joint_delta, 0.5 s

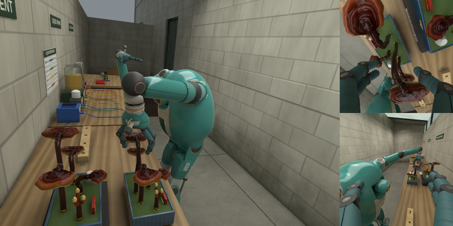R joints 53 40 37 108 -43 104 -103, 302 -248 489, -18 98 -7, 98 18 2, 126, tips 0 -75 146, 12 74 147, -12 74 147. L joints 88 79 -64 39 -82 111 -52, 460 582 268, -12 -17 -98, 83 -56 -1, 69, tips 0 44 146, 12 -43 146, -12 -42 147. Torso joints 475. Base. Camera 634 1211 616, -40 -86 -31, -92 39 10

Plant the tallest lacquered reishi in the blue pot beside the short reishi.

L531592547832500449754501t500500500i500500500m500500500 B500500500
